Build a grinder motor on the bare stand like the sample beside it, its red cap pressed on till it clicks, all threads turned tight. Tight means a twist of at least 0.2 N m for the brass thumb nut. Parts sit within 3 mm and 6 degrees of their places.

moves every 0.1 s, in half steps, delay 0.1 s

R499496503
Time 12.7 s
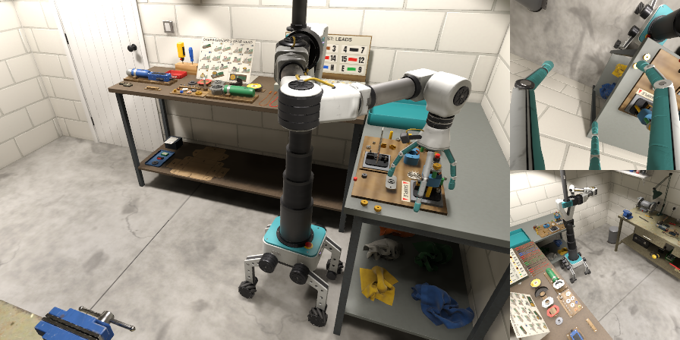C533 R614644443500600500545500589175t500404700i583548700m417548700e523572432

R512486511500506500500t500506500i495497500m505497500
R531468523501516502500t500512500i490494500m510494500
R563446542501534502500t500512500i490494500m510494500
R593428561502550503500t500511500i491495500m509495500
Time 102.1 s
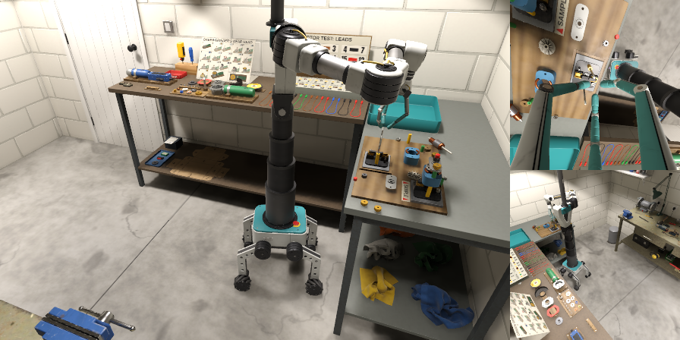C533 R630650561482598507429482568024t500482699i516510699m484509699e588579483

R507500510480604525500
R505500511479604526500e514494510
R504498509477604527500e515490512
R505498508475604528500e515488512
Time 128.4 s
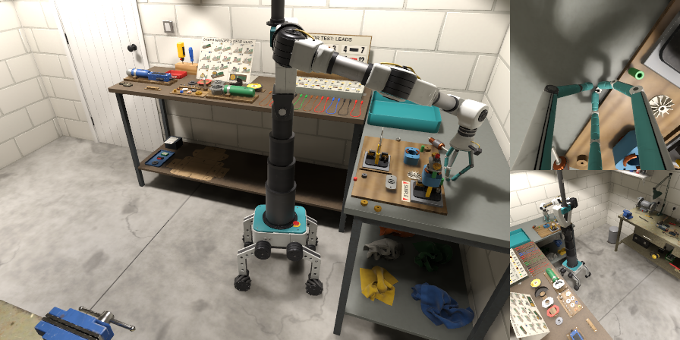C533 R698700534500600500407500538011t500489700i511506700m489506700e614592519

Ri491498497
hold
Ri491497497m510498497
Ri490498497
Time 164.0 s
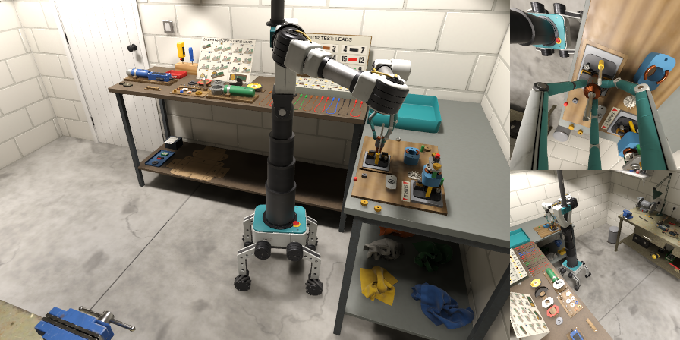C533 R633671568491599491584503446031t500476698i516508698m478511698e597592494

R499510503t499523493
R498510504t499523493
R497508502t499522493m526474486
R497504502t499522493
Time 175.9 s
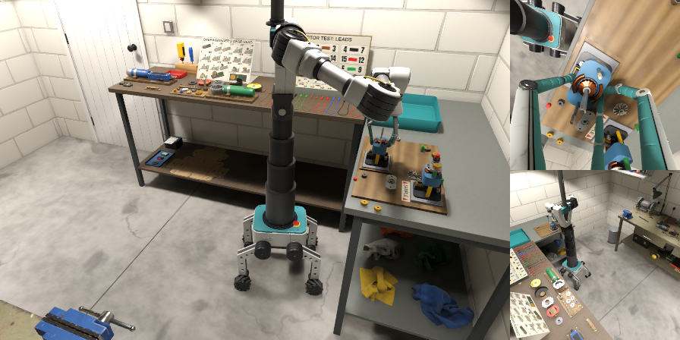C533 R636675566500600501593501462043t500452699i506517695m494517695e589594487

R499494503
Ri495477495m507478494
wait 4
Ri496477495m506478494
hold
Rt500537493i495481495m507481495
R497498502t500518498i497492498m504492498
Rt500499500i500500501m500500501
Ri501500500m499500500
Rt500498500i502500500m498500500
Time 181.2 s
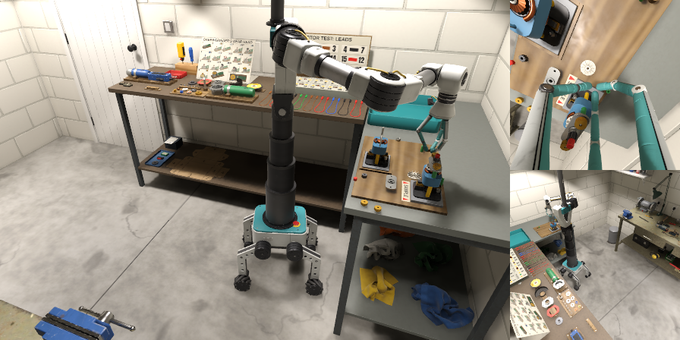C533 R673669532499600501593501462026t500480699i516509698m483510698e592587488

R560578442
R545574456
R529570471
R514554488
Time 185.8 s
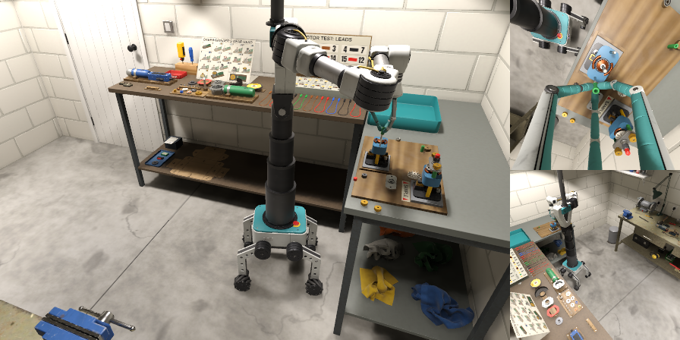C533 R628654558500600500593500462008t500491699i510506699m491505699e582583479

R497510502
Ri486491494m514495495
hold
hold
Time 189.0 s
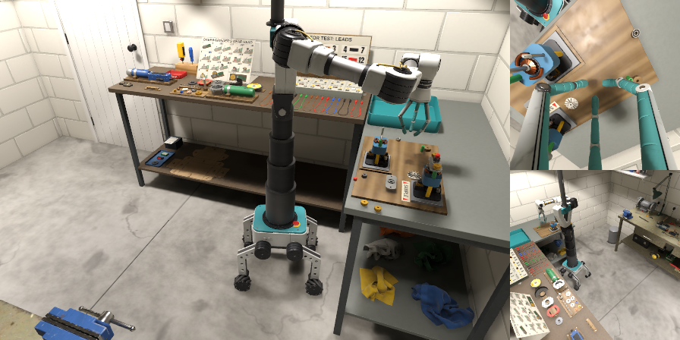C533 R673672579498600500600502510033t500477699i520512700m480512699e612592516

R609592553499464496500
R583566539499474496500
R547536522499484496500
hold
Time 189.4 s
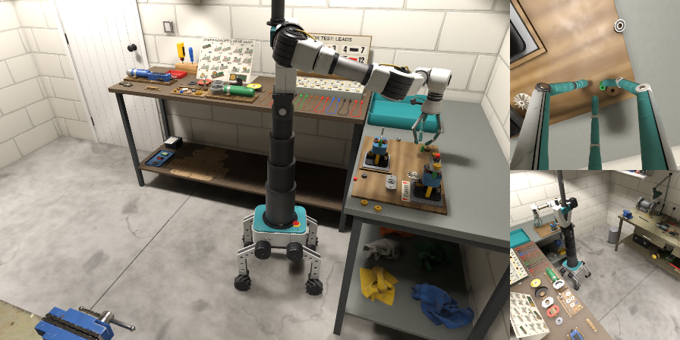C533 R691687588498600500596501529033t500477699i520512700m480512699e619597536

R504504502
hold
hold
hold
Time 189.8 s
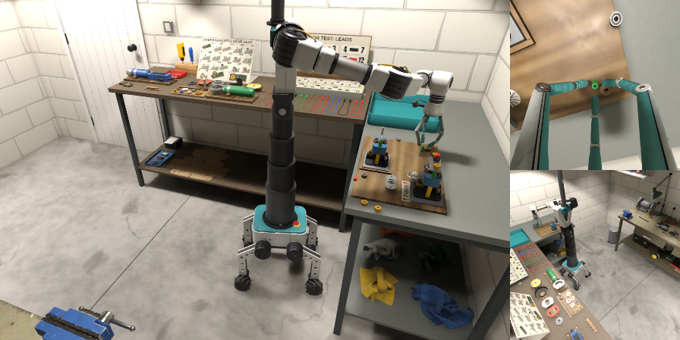C533 R693688589500600500595500531033t500477699i520512700m480512699e619597536

hold
R497518502t500502500i498498500m502499500
R497536502t500508500i493496500m507496500
R497536502t500511500i490494500m510494500
R498520501t500511500i490494500m510494500
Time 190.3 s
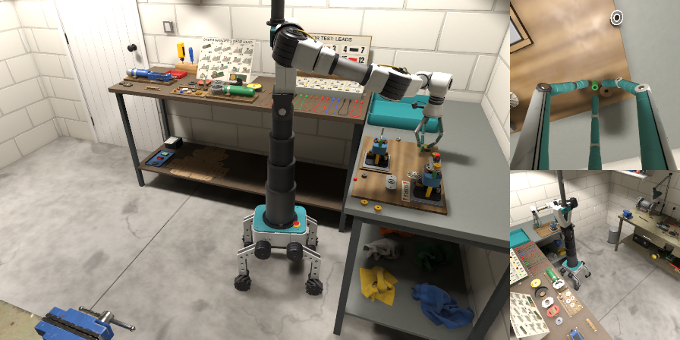C533 R692692589500600500595500531023t500482699i516509700m484509699e618600538

Rt500503500i495497499m504498499
Rt500506498i491495497m509495497
Rt500510496i486492494m513492494
hold
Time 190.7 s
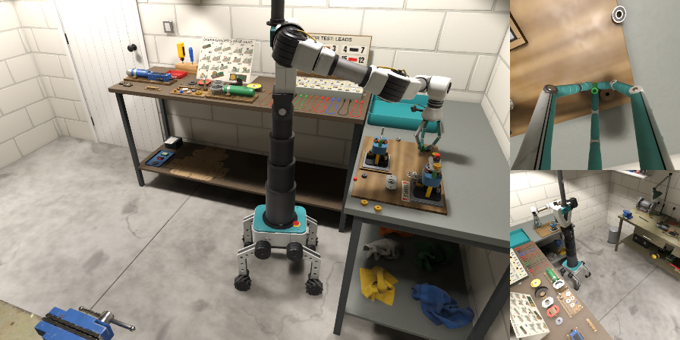C533 R693694589500600500595500531009t500489699i509505699m490506699e618600538

hold
Ri489492495
hold
R497494502m511493496
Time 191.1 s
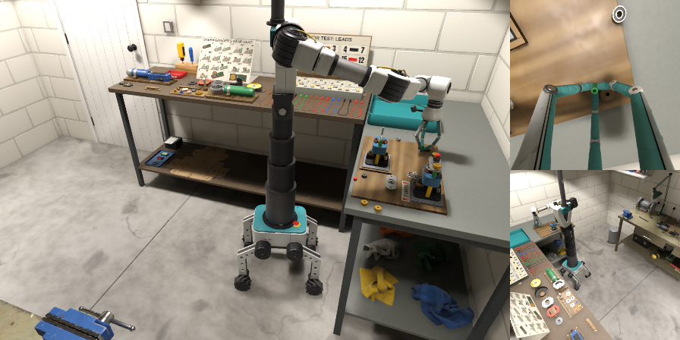C533 R693694589500600500595500531008t500489699i509505699m491506699e618600538

R484476501500502500500
R465452497500504500500
R425420487500508500500e480464408
R388394478500510500500e469450379
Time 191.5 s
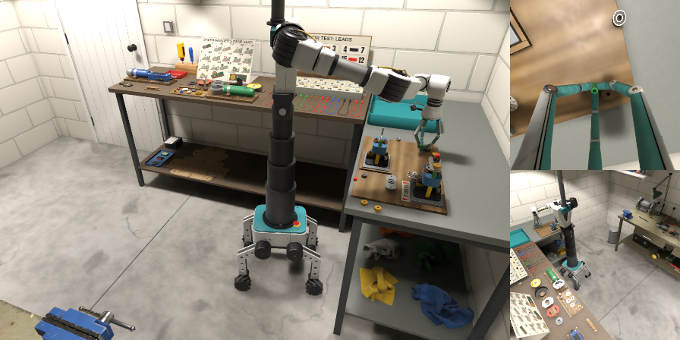C533 R689690588500600500596500530008t500489699i509505699m491506699e617598530

R357378471500512500500
R344372470501512502500
R342372470499514503500
R344372470499514503500
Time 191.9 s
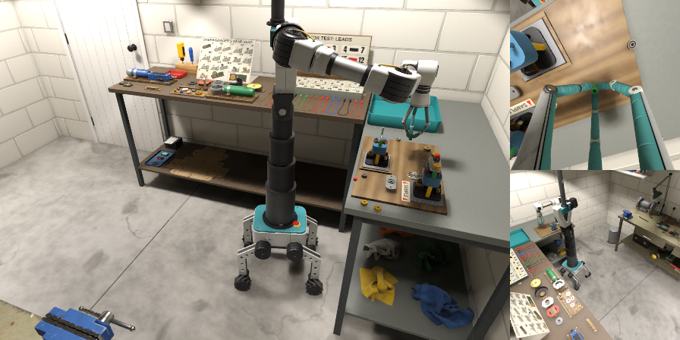C533 R667670583501600500597499523008t500489699i509505699m491506699e609589508

R348388472499514503500e443450413
R359410475499512503500
R394454483499510503500i489492495m510492496
R432494492
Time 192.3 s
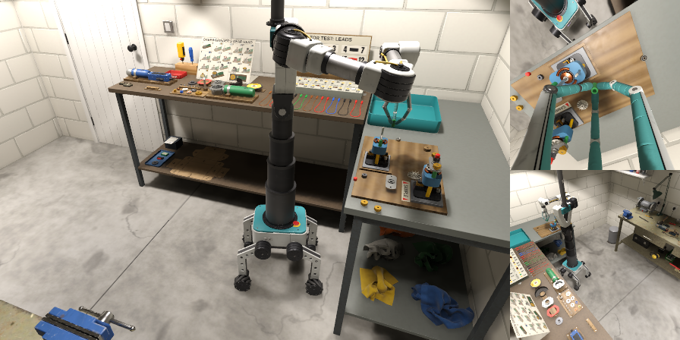C533 R642652577502600500599498515008t500489699i509505699m491506699e600582494

R470512498
hold
R497502502499500503500
hold
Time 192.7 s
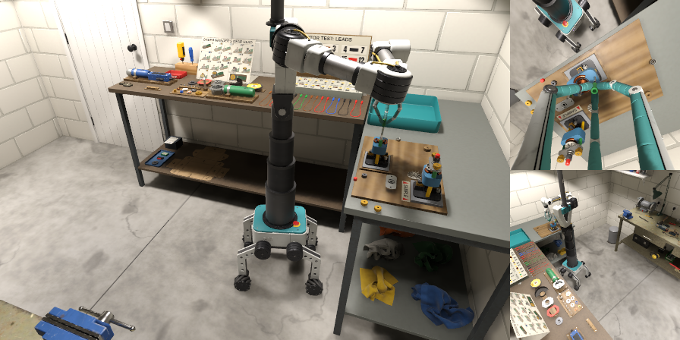C533 R636653576501600500599499513008t500489699i509505699m490505699e598583493

hold
hold
R499500503
R501504504
R501512504
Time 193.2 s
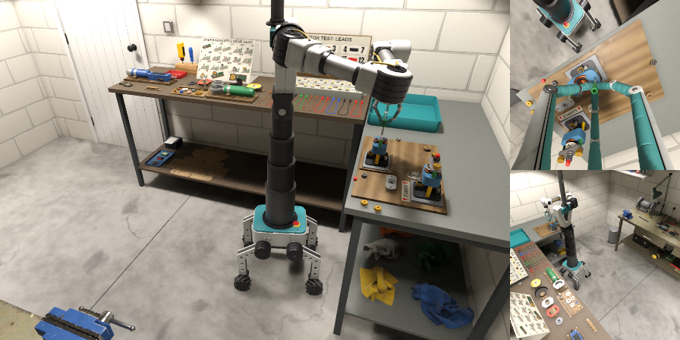C533 R636653576500600500599500513008t500489699i509505699m490505699e598583493

R498516504
R498512504
Ri490491495m511492495
hold
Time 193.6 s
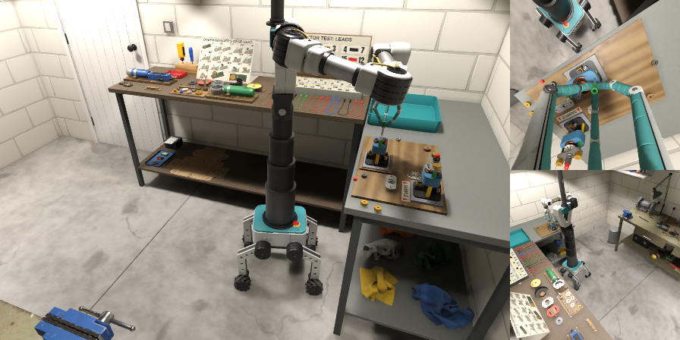C533 R636656577500600500599500514008t500489699i509505699m490505699e598584494

hold
R498514501
R498532501
R498550501
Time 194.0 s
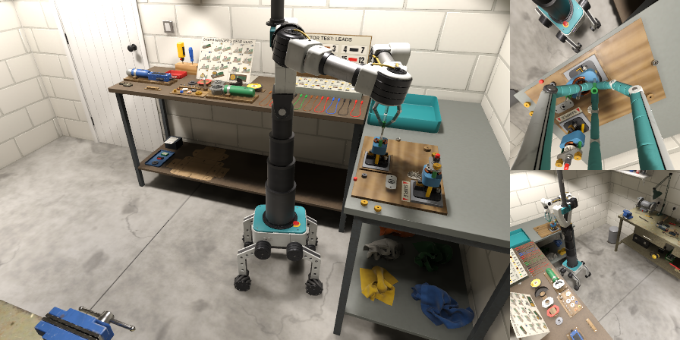C533 R636657577500600500599500514008t500489699i509504699m491505699e598586494

R498556501
R497548502
R497536502
R498518504
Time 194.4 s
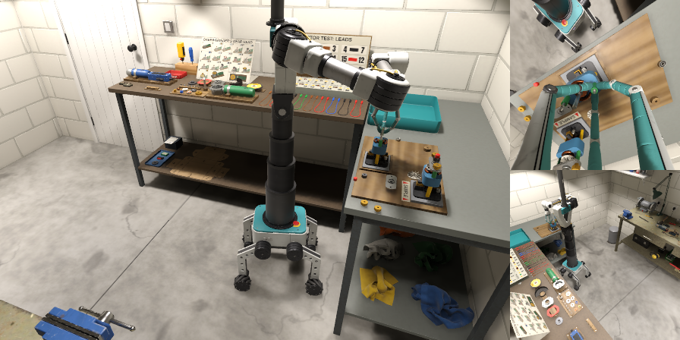C533 R636666576499600500599501513008t500489699i509504699m491505699e597590494

Ri489493495m510492495
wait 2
Rt500505498i495496498m505496498
R498498501t500499500i500499500m500500501
R498496501i501500500m499500500
R498492501t500499500i502501500m499501500
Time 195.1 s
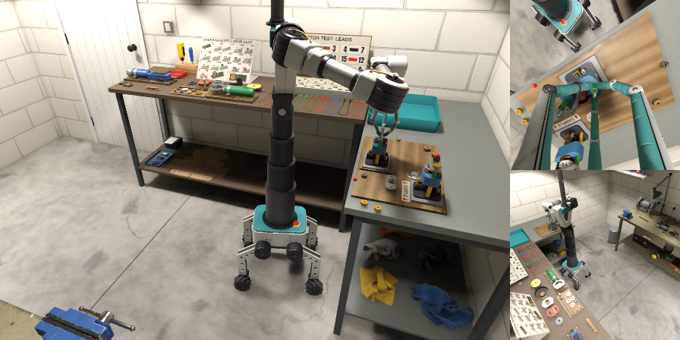C533 R636667577500600500599500514011t500487699i510505699m489506699e597591494

R498476501t500498500i502501500m498501500
R499456503t500497500i502501500m498501500
R502422499500502500500t500491500i508505500m493504500e501458490
R510400489500504500500t500486500i512508500m488507500e497444485
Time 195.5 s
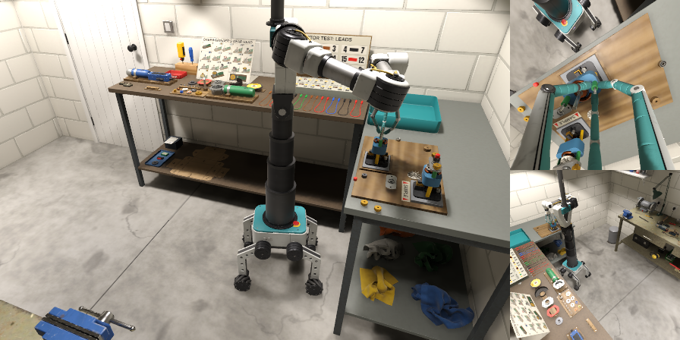C533 R636661576500600500599500513019t500483699i514507699m486507699e598588494

R531396456500512500500t500483500i516510500m485509500e484438472
R554418422500522500500t500483500i516510500m484510500
R572480391500530500500
R582544377500532500500
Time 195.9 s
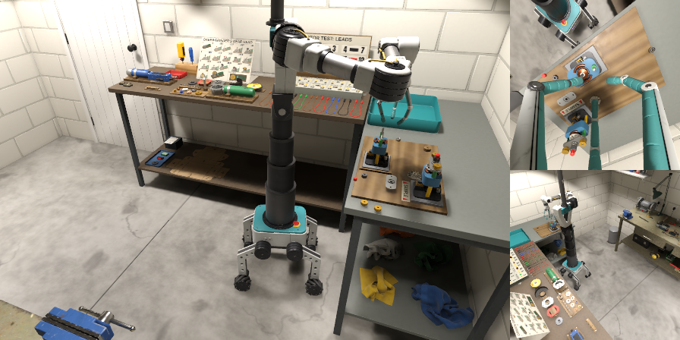C533 R644648566500600500600500503062t500462699i533519699m468519699e594579489

R584596373498534501500
R583616374497532499500t500499501
R568624396497528499500e481544493
R550624422498520497500e488544500
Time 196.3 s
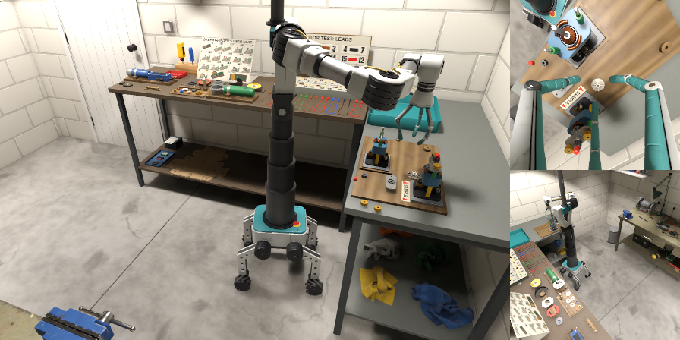C533 R659665544499600500599501484066t500460700i534520699m466520699e589586485

R528624458e495546508
R511620483
R502604499499502498500
R499580503
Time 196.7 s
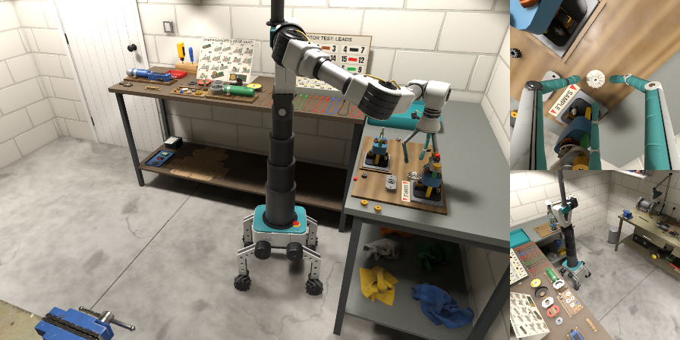C533 R663686539499600500598501479066t500460700i534520699m466520699e589594487

R498546504
R497520502
hold
hold
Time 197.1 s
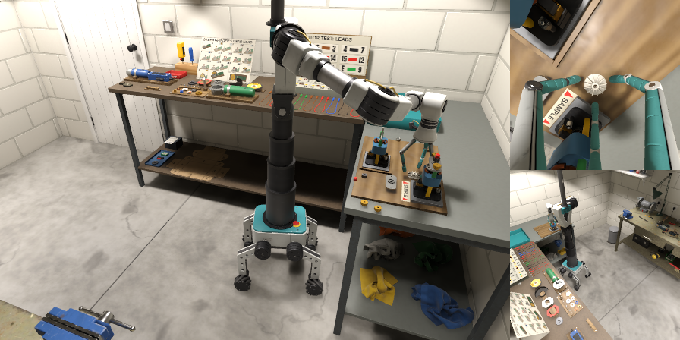C533 R663692539500600500598500479066t500460700i534520699m466520699e589597489

hold
R499514503t500503500i498499501m502499501
R499526503t500509500i493496501m507496501
R499526503t500502499i499499500m501499500
Rt500507498i492496498m508495498
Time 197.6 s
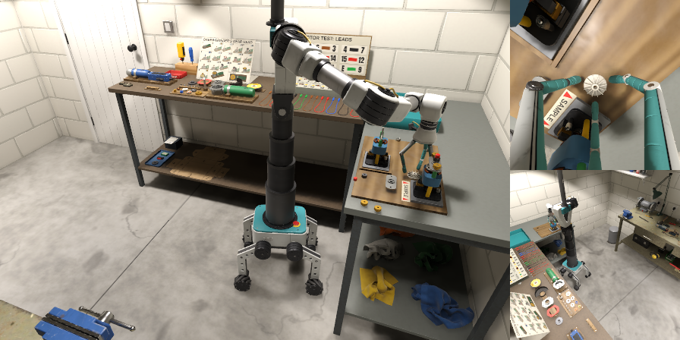C533 R663695539500600500598500479056t500466700i530517700m470517700e589599489

Rt500503500i497499500m503498500
Ri496498500m504498500
Rt500503501i498498501m502499501
Rt500503499i495497499m505497499
